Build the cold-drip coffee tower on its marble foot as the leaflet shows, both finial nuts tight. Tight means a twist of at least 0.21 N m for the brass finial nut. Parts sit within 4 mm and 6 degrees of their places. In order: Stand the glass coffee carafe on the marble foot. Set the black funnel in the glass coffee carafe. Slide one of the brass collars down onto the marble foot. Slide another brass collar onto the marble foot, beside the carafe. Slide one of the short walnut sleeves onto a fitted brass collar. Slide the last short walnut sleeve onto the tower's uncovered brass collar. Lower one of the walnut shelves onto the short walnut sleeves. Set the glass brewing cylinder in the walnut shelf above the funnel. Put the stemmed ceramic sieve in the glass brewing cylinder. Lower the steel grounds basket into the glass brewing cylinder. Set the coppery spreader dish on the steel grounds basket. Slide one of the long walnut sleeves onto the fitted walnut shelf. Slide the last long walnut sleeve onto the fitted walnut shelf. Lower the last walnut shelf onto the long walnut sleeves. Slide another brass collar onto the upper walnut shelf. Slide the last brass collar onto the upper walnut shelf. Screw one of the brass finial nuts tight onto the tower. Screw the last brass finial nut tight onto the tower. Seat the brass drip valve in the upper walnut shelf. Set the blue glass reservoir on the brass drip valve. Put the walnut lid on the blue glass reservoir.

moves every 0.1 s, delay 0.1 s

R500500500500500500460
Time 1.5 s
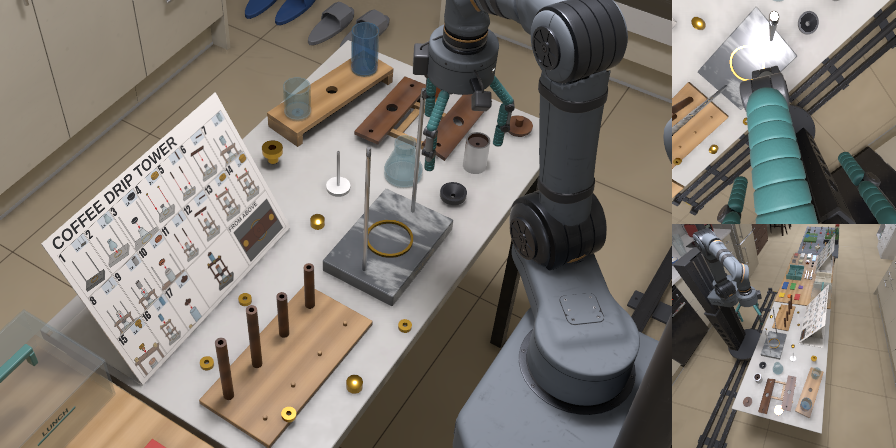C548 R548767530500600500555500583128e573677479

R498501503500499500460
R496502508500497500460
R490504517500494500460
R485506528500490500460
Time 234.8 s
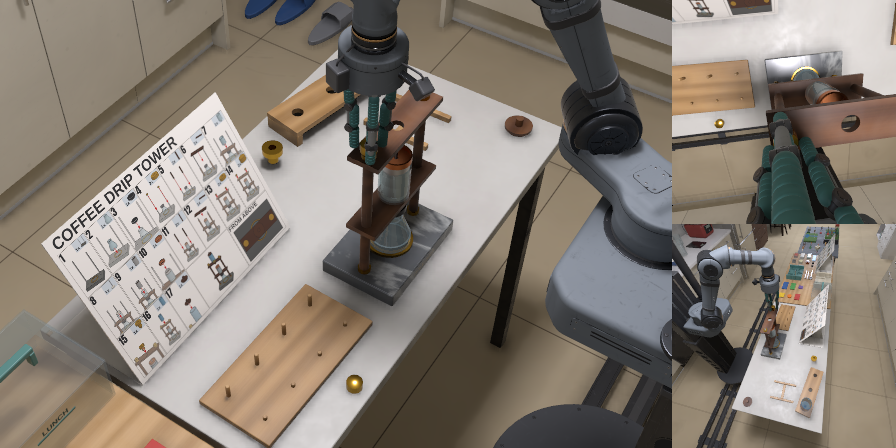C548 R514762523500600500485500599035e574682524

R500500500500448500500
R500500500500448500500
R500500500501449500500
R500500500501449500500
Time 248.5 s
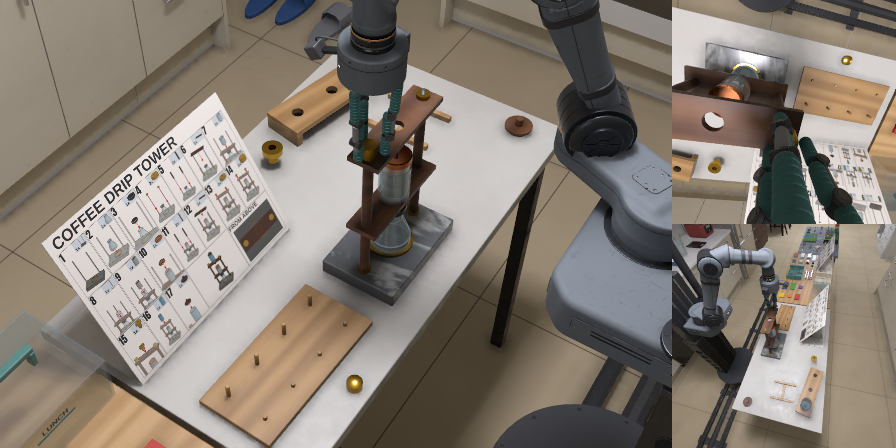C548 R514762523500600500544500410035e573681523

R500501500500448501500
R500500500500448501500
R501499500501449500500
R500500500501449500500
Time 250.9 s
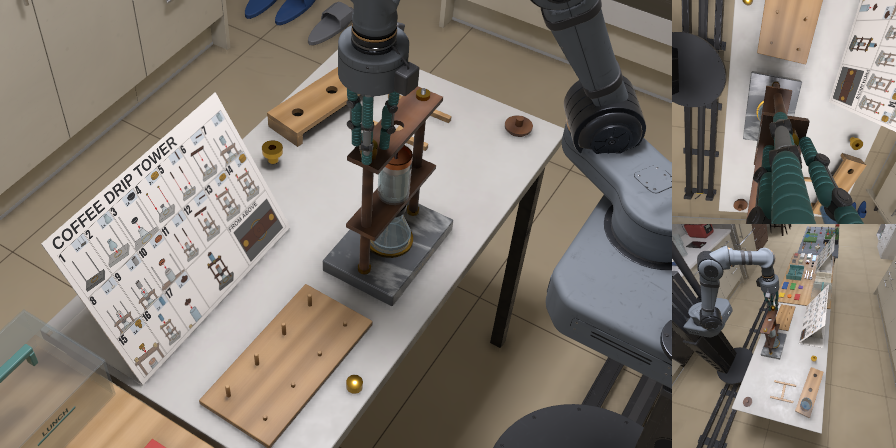C548 R515762523500600500410500456035e574682524

R500500500500471500488
R500501500500485500500
R500501500500495500500
hold
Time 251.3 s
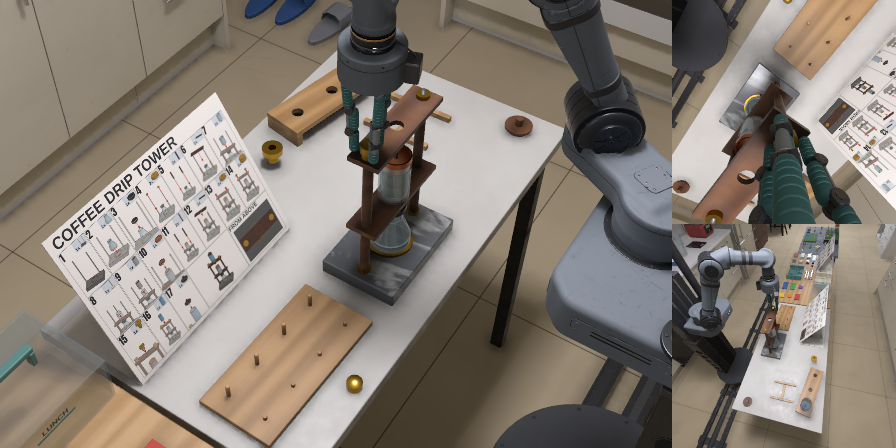C548 R514762523500600500432500427028e573682524

hold
hold
R500500500500501500493
R500500500500500500504
hold
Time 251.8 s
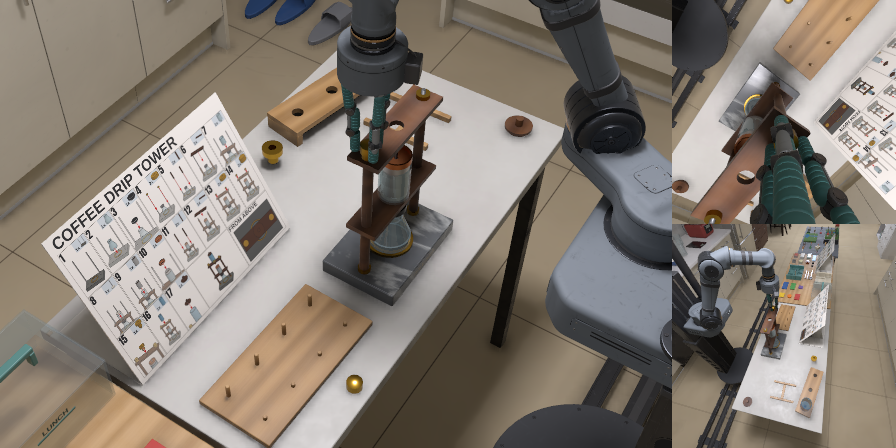C548 R514762523500600500432500427027e573682524

hold
R500500500500523500500
R500500500500546500500
R500500500500553500500e501501501
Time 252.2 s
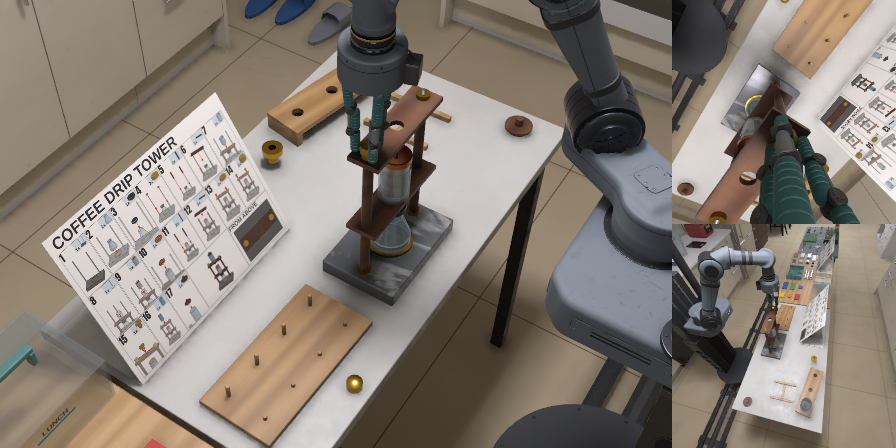C548 R514762523500600500423500436027e573682524

R500500500500553500500
R500500500500554500500
R500500500500554500500
R500500500500553499500
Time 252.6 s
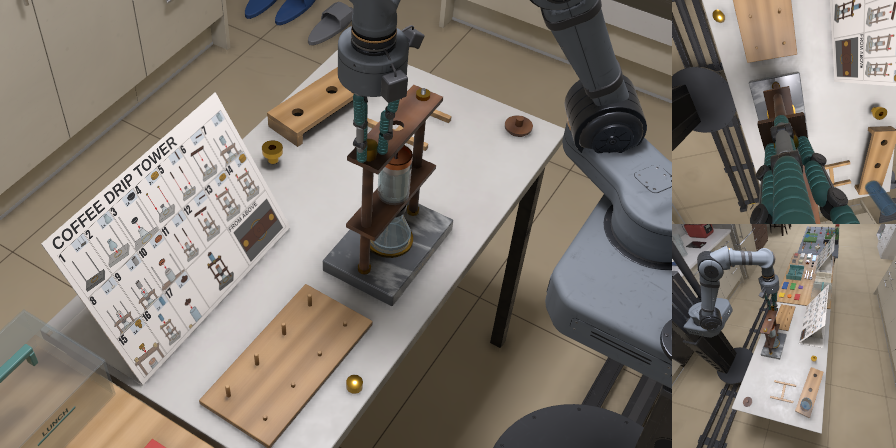C548 R514762523500600500401500512027e574682524

R500500500499553499500
R500500500499554500500
R500500500500554500500
R500500500499554500500e500502502
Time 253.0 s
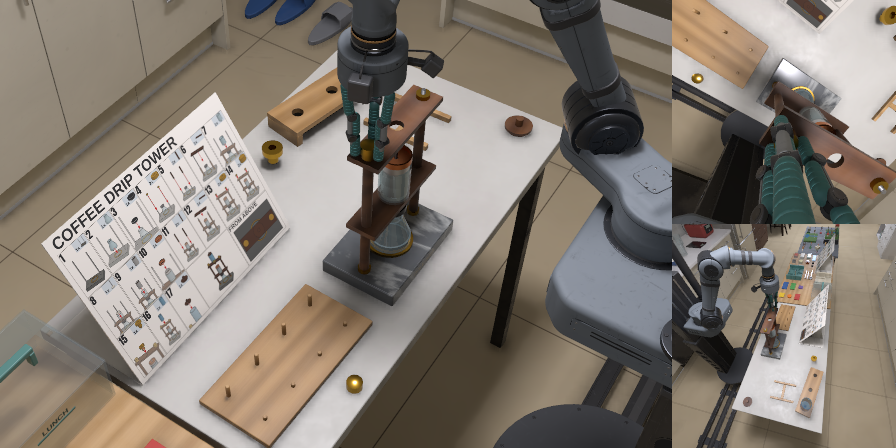C548 R514762523500600500440500580027e574682524

R500500500499554500500
R500500500499554500500
R500500500499554500500
R500500500500553500500
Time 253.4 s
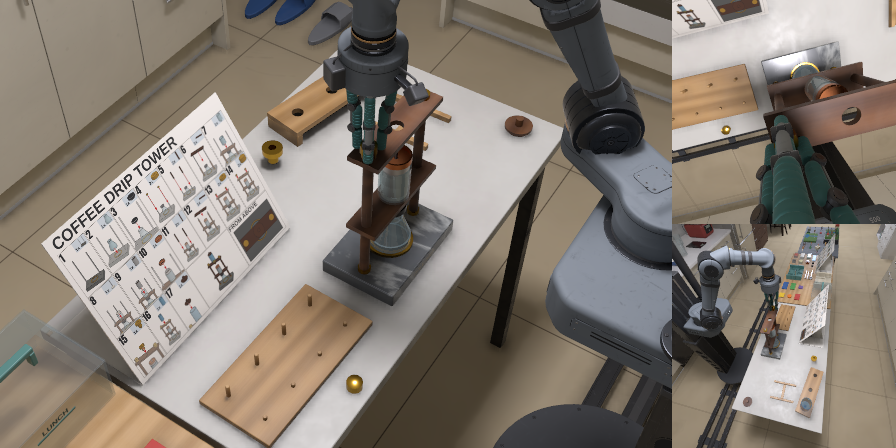C548 R514762523500600500518500598027e573682524

R500500500499553500500
R500500500499554500500
R500500500499554500500
R500500500499554500500
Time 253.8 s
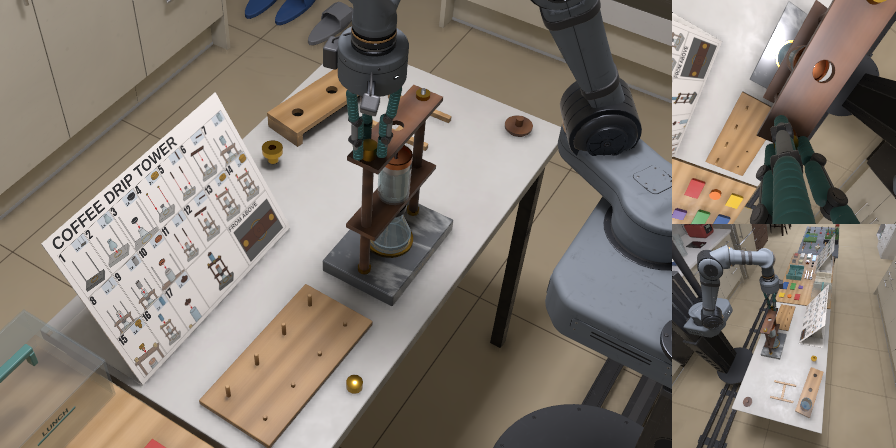C548 R514762523500600500584500555027e574682524

R500500500499554500500e499501502
R500500500500553500500
R500500500499553500500
R500499500499554500500
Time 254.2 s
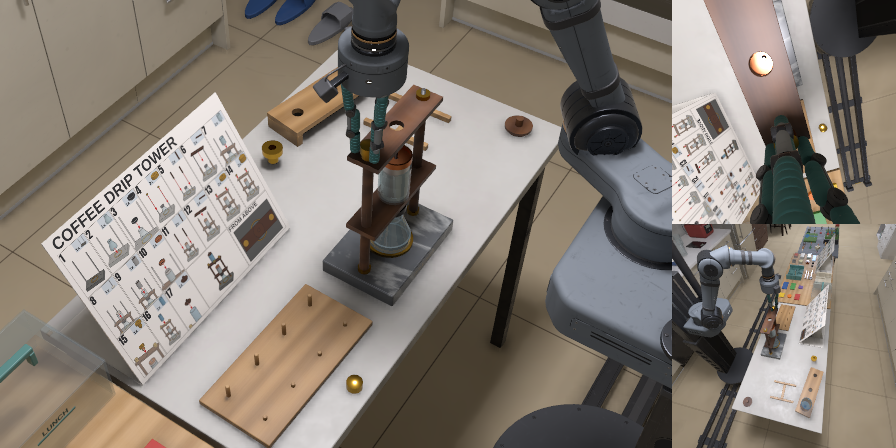C548 R514762523500600500597500477027e574682524

R500499500500554500500
R500499500500554499500
R500499500499553499500
R500499500499553500500
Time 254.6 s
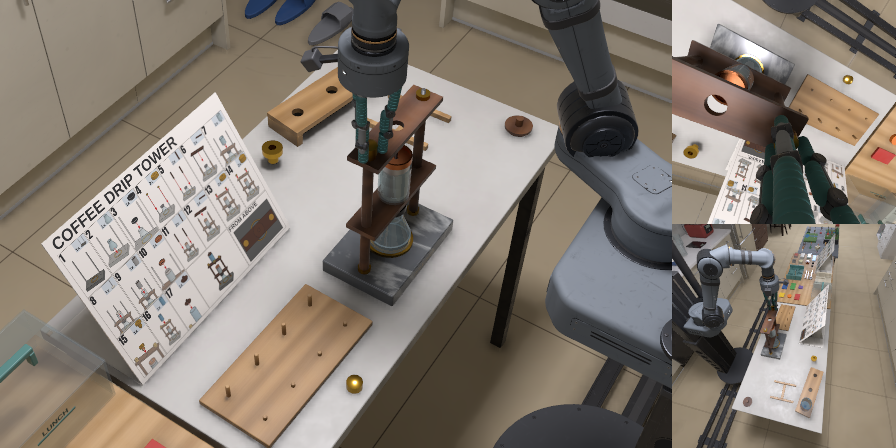C548 R514762523500600500550500413027e573681523

R500499500500550500510
R500499500500532500508
hold
hold
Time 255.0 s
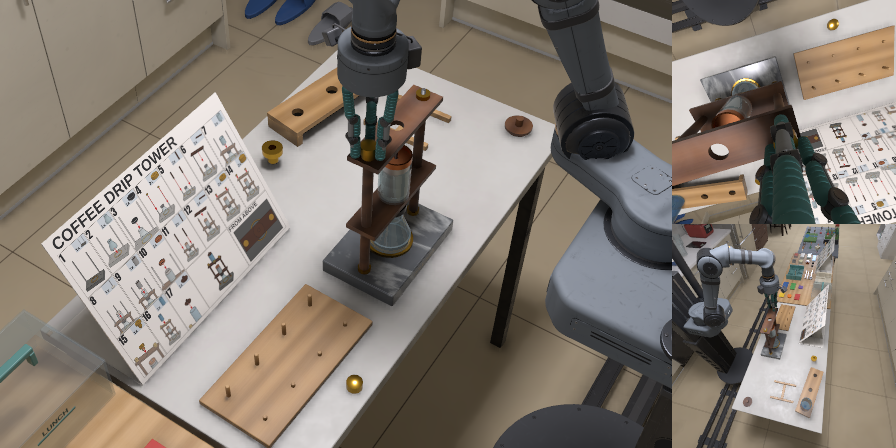C548 R514762523500600500485500401031e573680522

hold
hold
R500500500500478500500
R500500500500456500500
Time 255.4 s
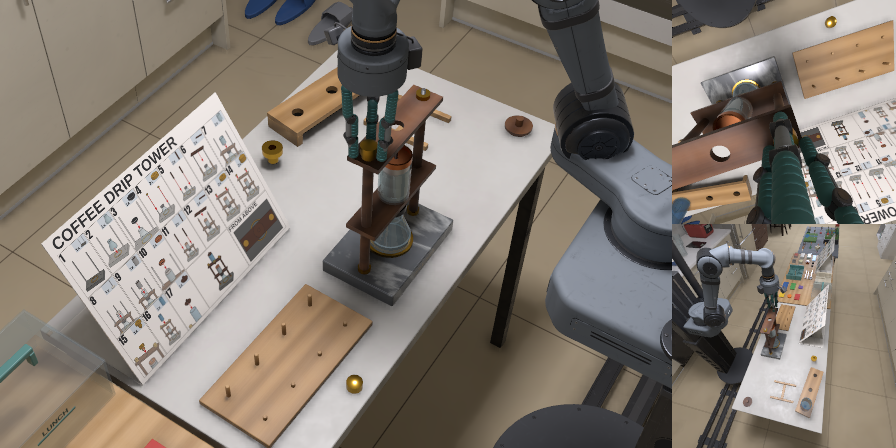C548 R514762523500600500488500401035e573680522

R500500500500448500500e500504504
R500500500500448500500
R500500501500448501500
R500500500500448501500
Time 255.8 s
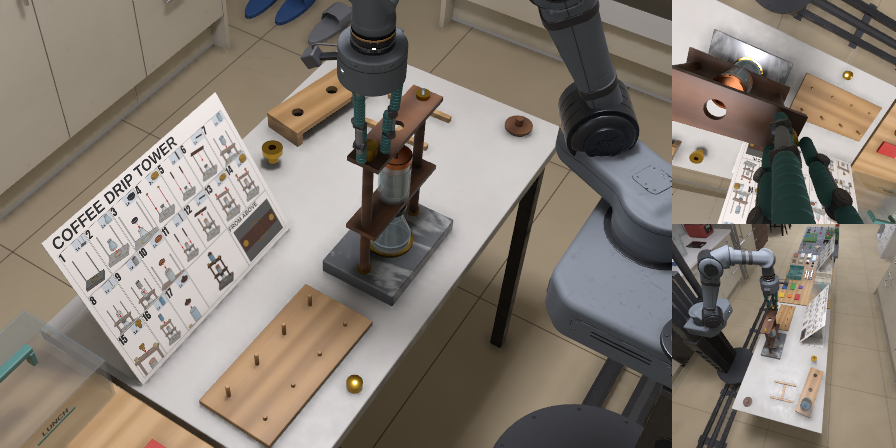C548 R514762523500600500561500421035e573682523

R500500500500448500500
R500500500501448500500
R500500500500448500500
R500500500500448500500
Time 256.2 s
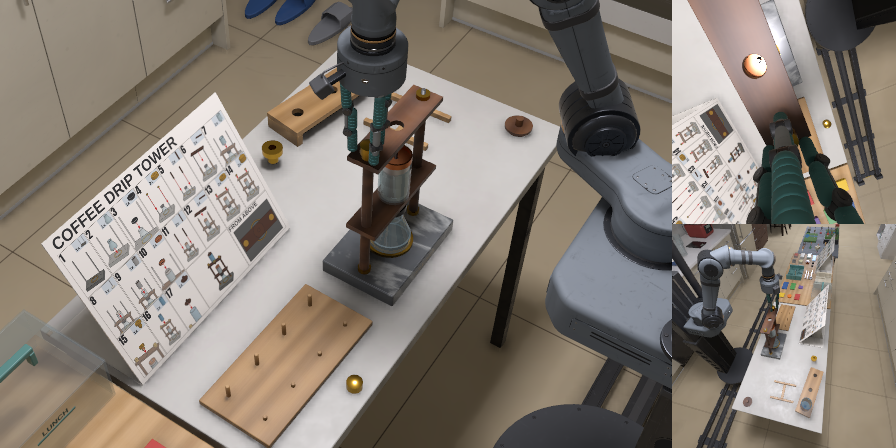C548 R514762523500600500599500488035e573682523

R500500501500448500500
R500500500500448501500
R500500500500448501500
R500500500500448500500
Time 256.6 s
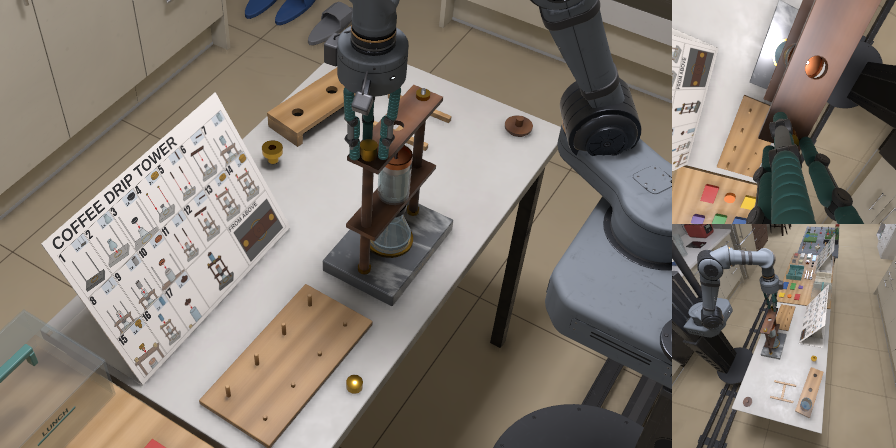C548 R514762523499600500579501562035e574682524

R500500500500448500500
R500500500500448500500
R500500500501448500500
R500500500501448500500
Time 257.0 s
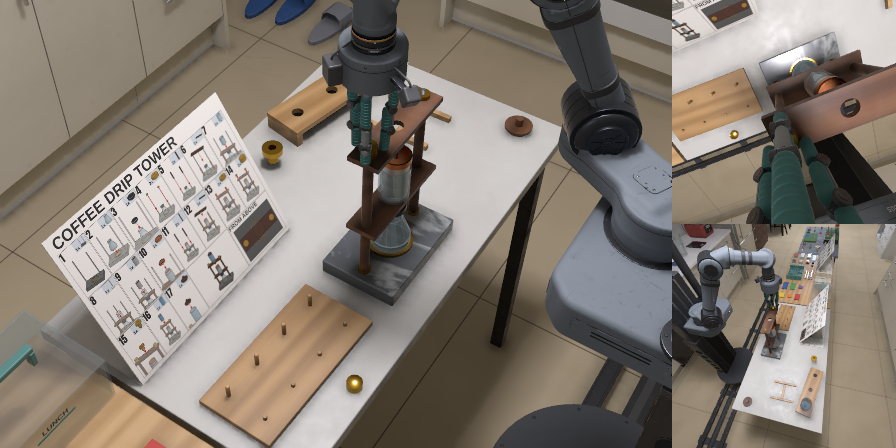C548 R514762523500600500511500599035e574682524

R500500500500448500500
R500500500500448500500
R500500500500448500500
R500500500500448500500
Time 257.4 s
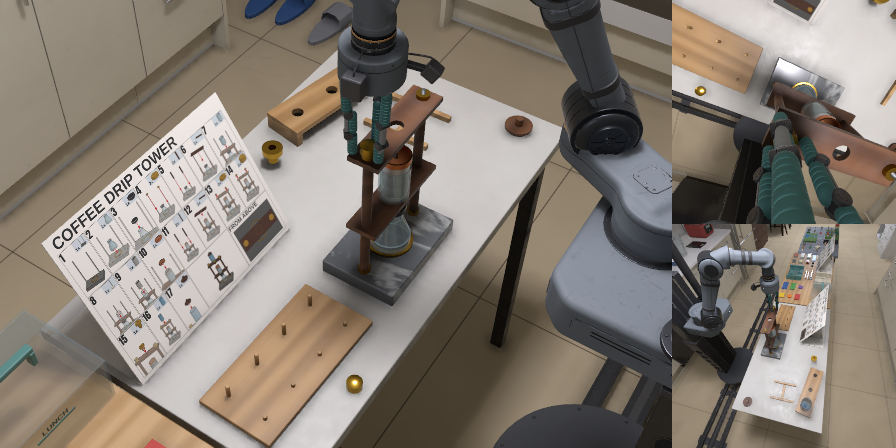C548 R514762523500600500437500578035e574682524

R500500500500448500500
R500500500501450500500
R500500500501459500500
R500500500500470500487
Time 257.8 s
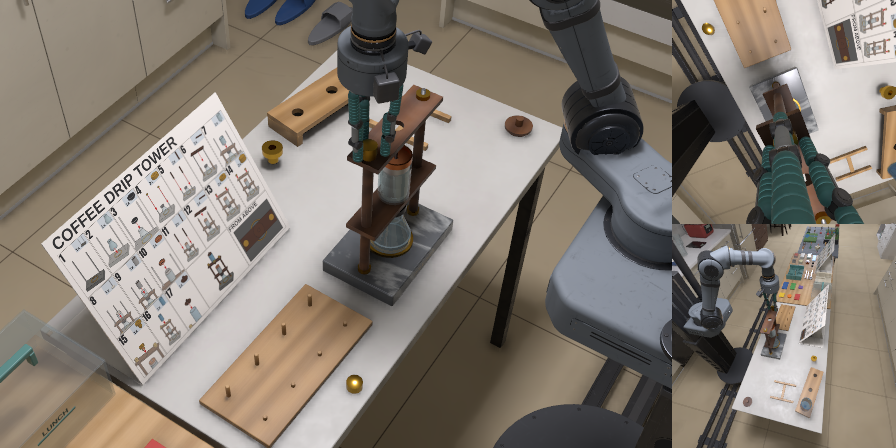C548 R514762524500600500401500514035e573682524

R500501500500484500500
hold
hold
hold
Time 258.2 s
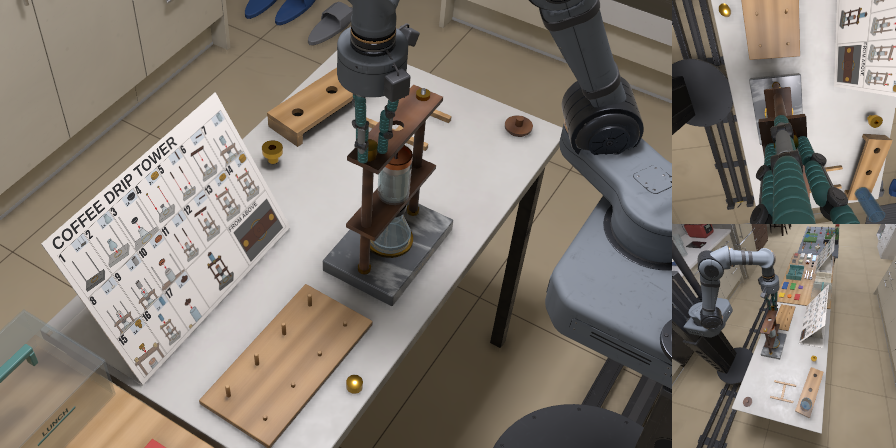C548 R514762523500600500400500493027e573682524

hold
R500501500500500500494
hold
hold
R500501500500522500500e501502502
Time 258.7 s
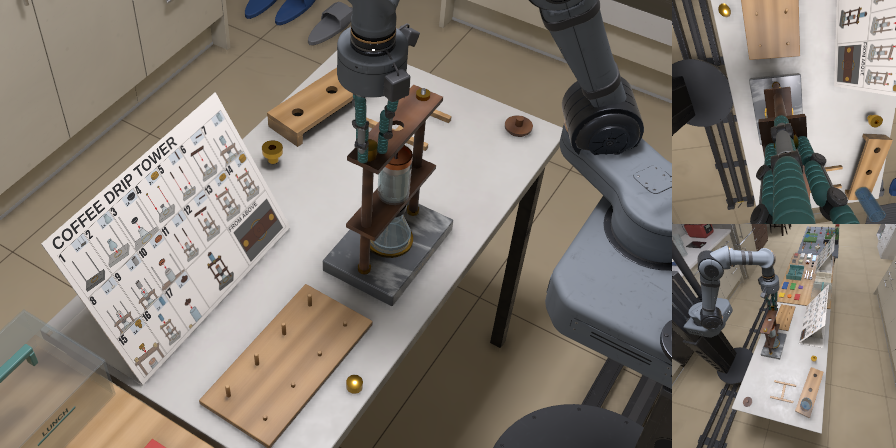C548 R514762523500600500400500493026e573682524

R500501500500544500500
R500500500499552500500
R500500500499553500500
R500500500500553500500
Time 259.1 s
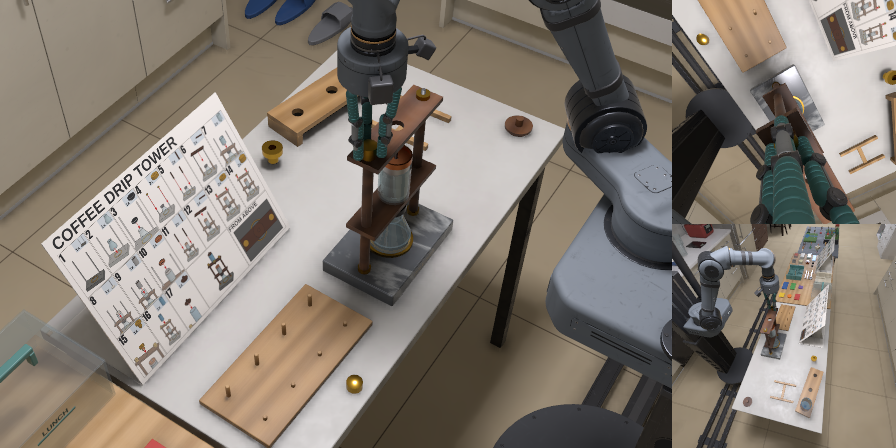C548 R514762523500600500410500544026e573683524

R500500500499553500500
R500500500499552500500
R500500500499552500500
R500500500499552500500
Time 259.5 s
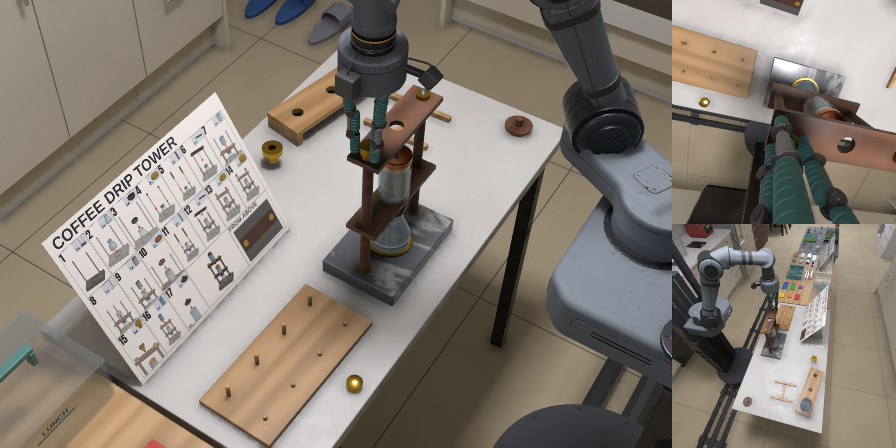C548 R514762523500600500468500595026e573682524

R500500500499552500500e500502502
R500500500499553500500
R500500500499553500500
R500500500499552500500
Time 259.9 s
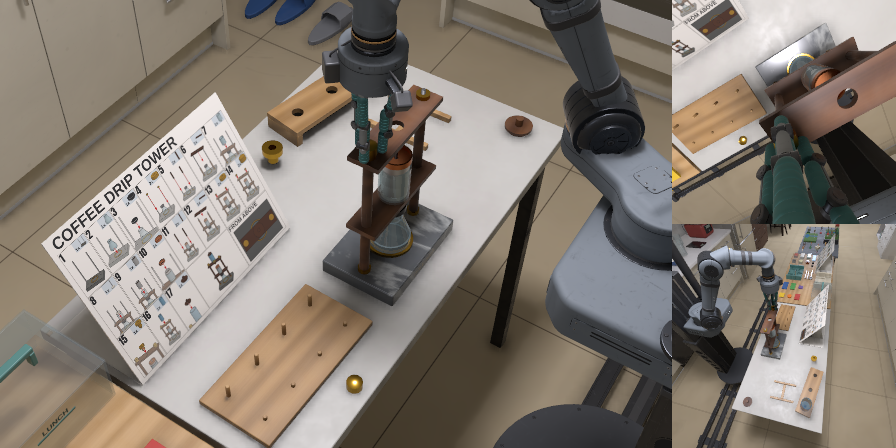C548 R514762523500600500545500589026e574682524

R500500500499552500500
R500500500499552500500
R500500500499552499500
R500500500500552499500
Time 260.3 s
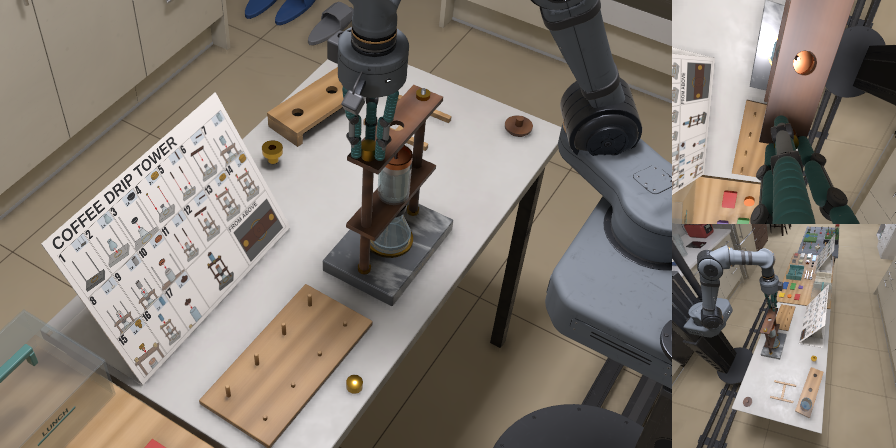C548 R514762523500600500595500531026e574682524

R500500500500553500500
R500500500500553500500
R500500500500551500500e500501502
R500500500500542500500
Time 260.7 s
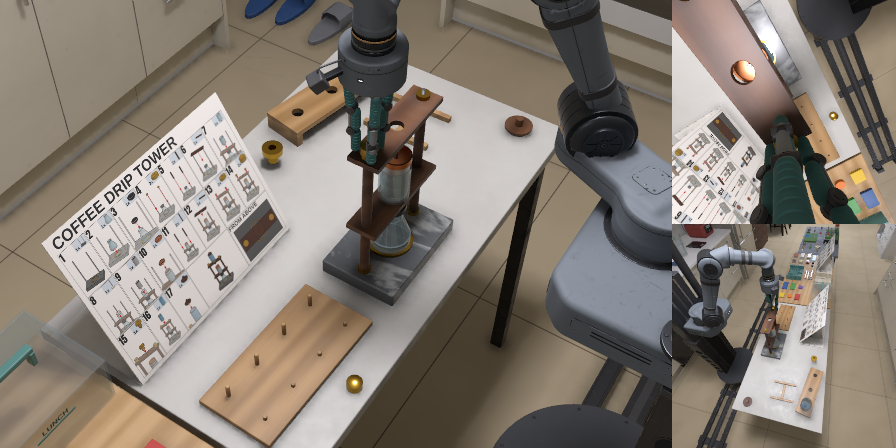C548 R514762523500600500589500454027e574681523

R500500501499531500500
R500500500499518500500
hold
hold
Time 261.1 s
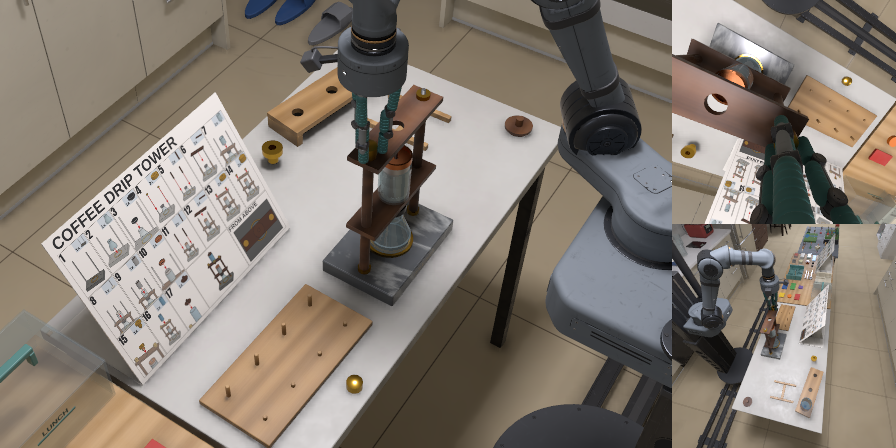C548 R514762523500600500559500419027e573681524

R500500500500512500500
R500500500500522500500
R500500500500517500500
hold
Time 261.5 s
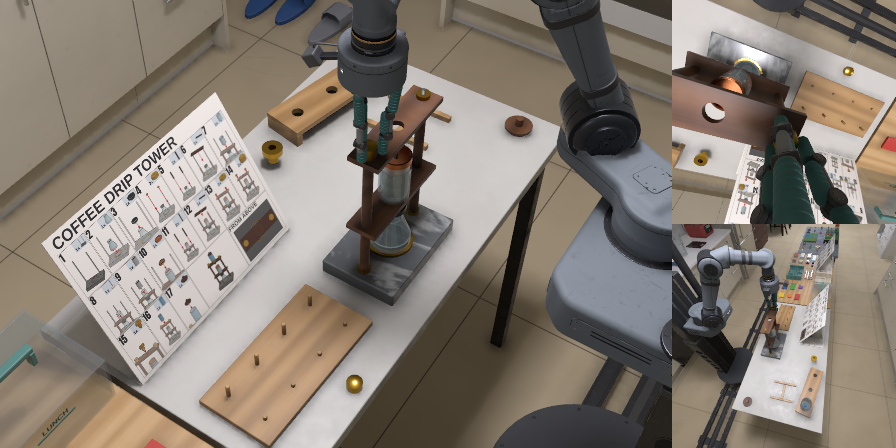C548 R514762523500600500545500411027e573681524

hold
R500500500500501500511
hold
hold
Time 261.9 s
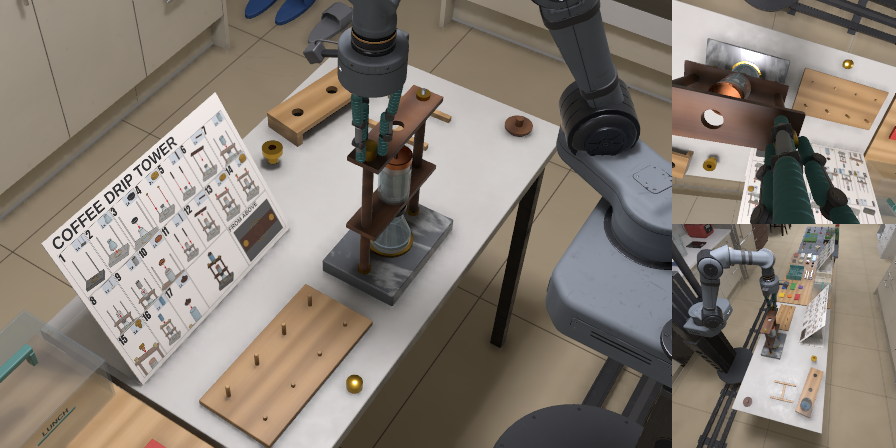C548 R514762523500600500540500408027e573681523

hold
hold
hold
R500494500
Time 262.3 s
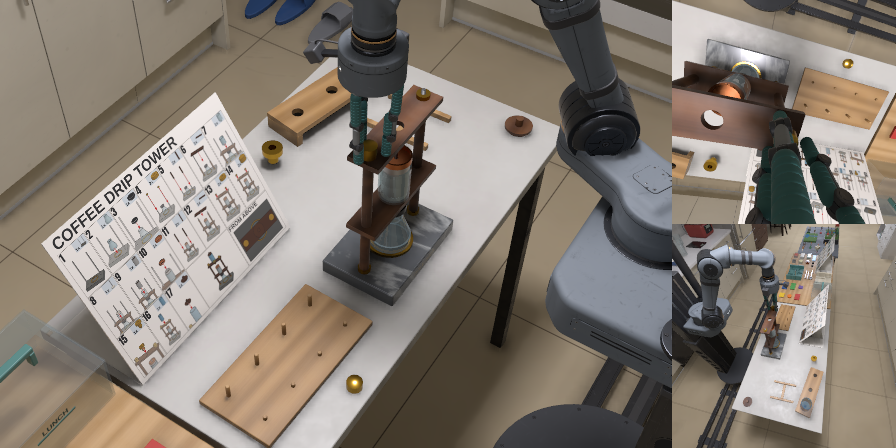C548 R514762523500600500540500408038e574681523

R500487500
R499484499500498500500
R497485496500496500500
R493494492500492500500
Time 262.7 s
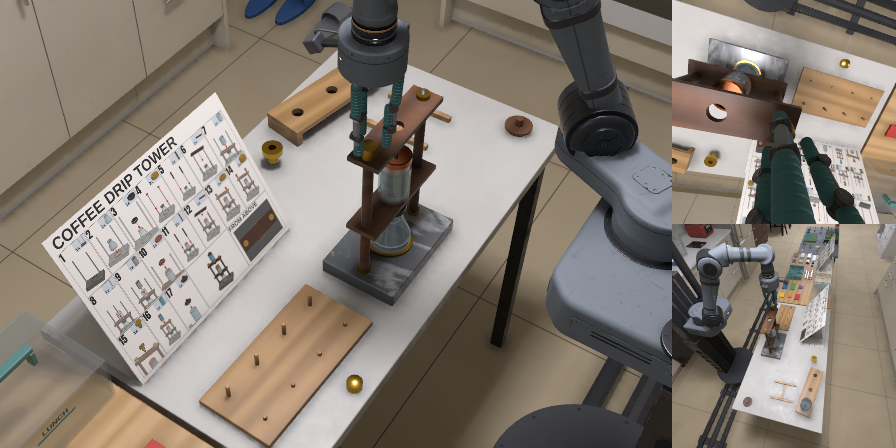C548 R514757523499600500541500409038e574681523

R489505487500488499500
R485512483500484499500
R483514482500482500510
R485515481500482501500
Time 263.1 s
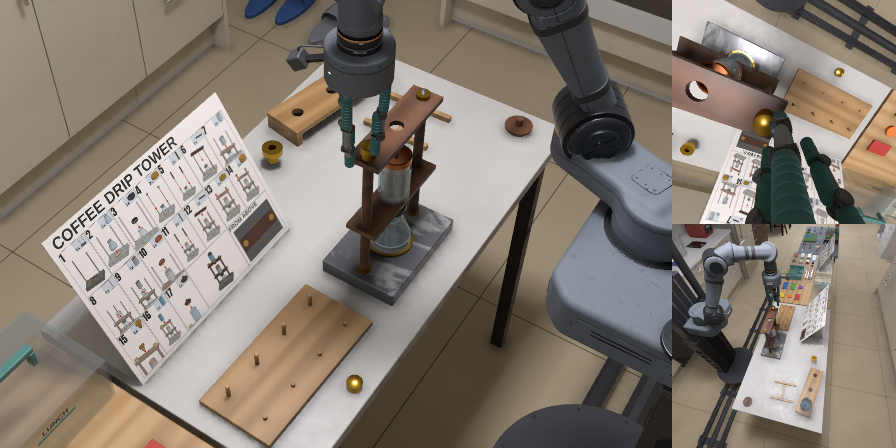C548 R509759517500600500558500419038e569682521

R486517481500482501500
R489517481500482501500
R491519481500482500500
R494521481500482500500
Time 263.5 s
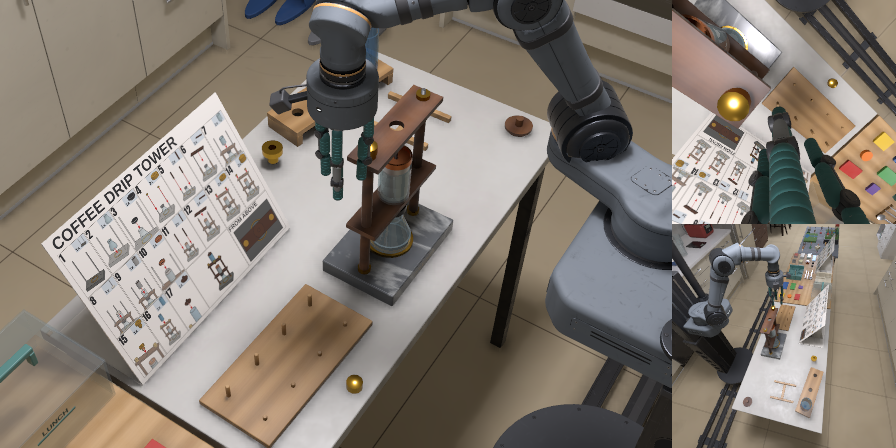C548 R503767509500600500578500438048e562685516

R496523481500482501500
R500526481500482501500
R502527480499482501500
R504529480499482500500
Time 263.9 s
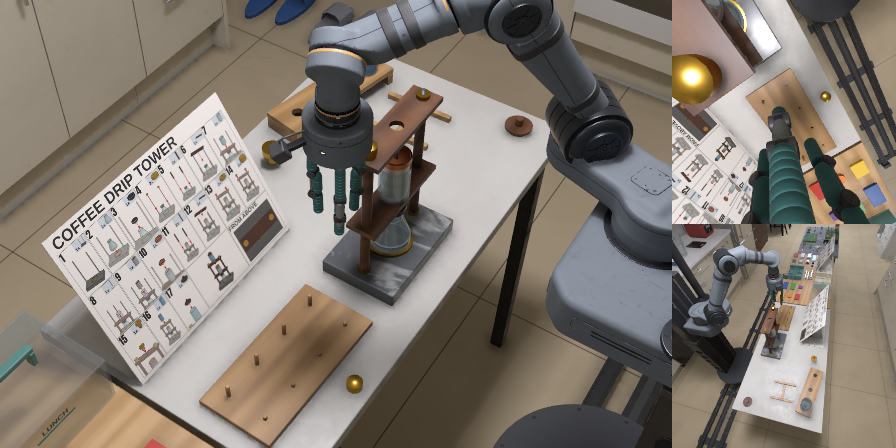C548 R502778500500600501593500462048e558687512

R504529480500482500500
R504530480500482501500
R505530480499482501500
R505529481499482500500
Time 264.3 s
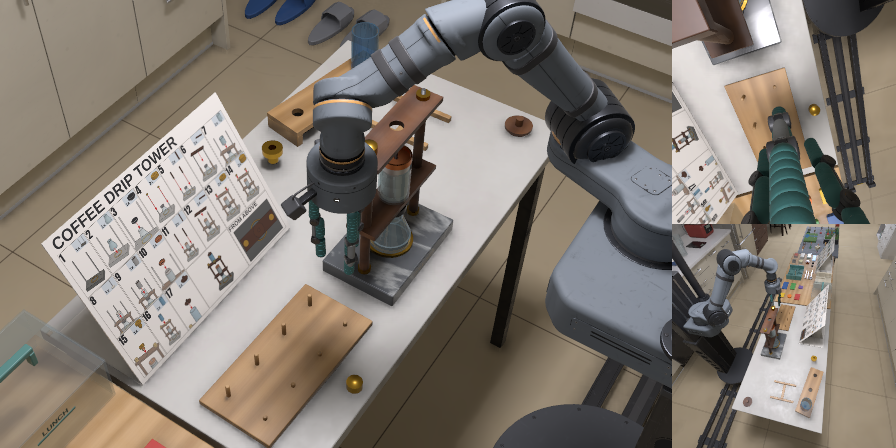C548 R504791491500600501599500489048e555690508

R504529481500482500500
R504530480500482501500e493515487
R505530480499482501500
R505529481499482500500
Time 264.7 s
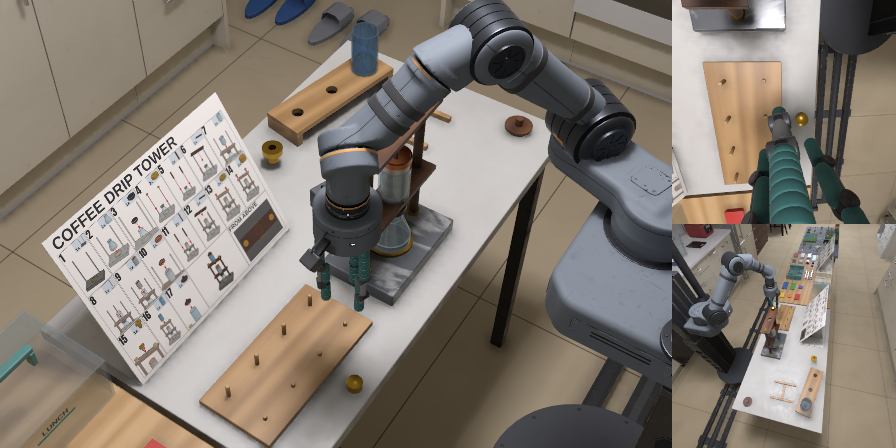C548 R506804483500600501599500517048e552696502

R504529480500482500500
R504530479500482500500
R505530480499482500500
R504528482499483501500
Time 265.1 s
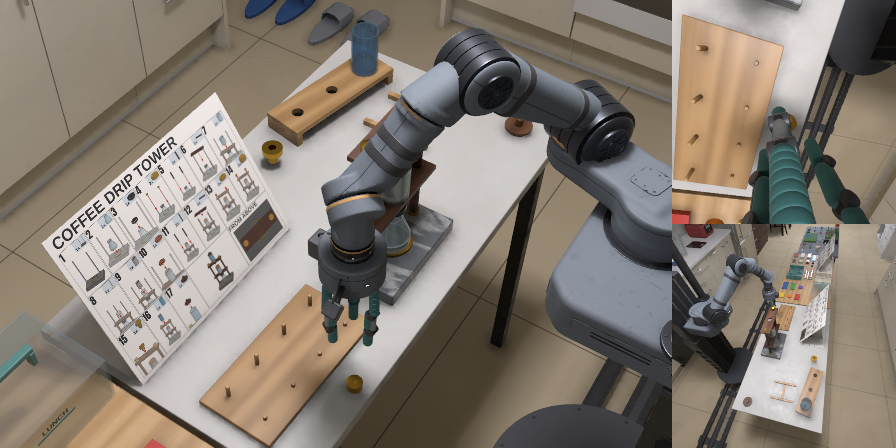C548 R508817474501600501590499544048e548703495

R503525483500485501500
R503519486500489500500
R502512491499493500500
R501505497499497501500
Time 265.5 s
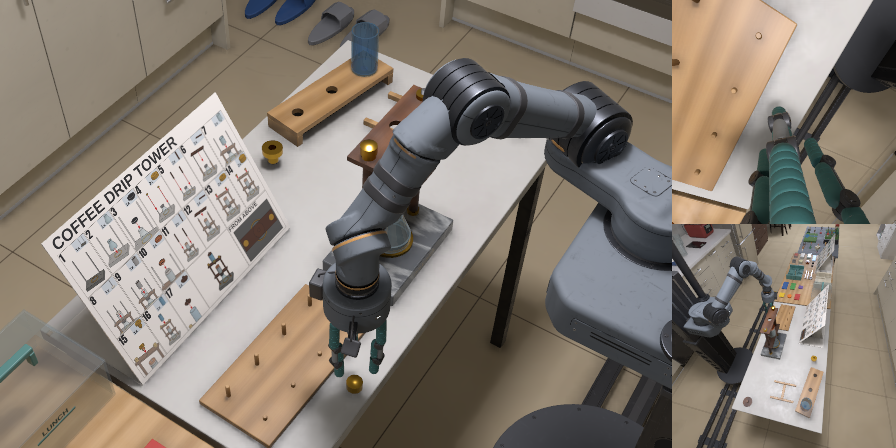C548 R510827467501600501580499561048e544709488

R500501500
R500500500500500500500
hold
R500501500
